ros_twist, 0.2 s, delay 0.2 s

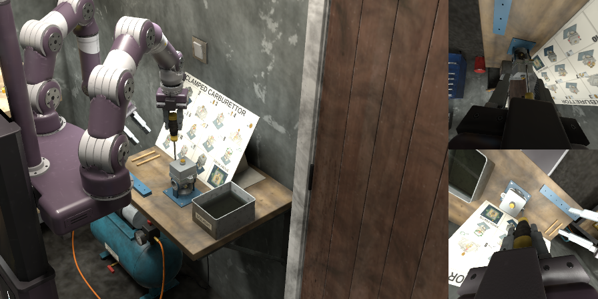R 425 41 256, 0 0 -100, -72 70 0, 30. L 361 145 190, 34 -64 -69, 94 25 23, 50. Base. Camera -500 -1341 1255, 53 64 -55, 77 -63 0

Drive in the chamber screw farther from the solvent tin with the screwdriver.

right_twist: {linear: {x: -0.004, y: 0.000, z: 0.002}, angular: {x: -0.01, y: 0.00, z: 2.13}}
right_gripper: {position: 0.000}
left_twist: {linear: {x: -0.002, y: 0.000, z: 0.001}, angular: {x: 0.00, y: 0.00, z: 0.00}}
left_gripper: {position: 0.050}
cmd_vel: {linear: {x: 0.000, y: 0.000}, angular: {z: 0.00}}
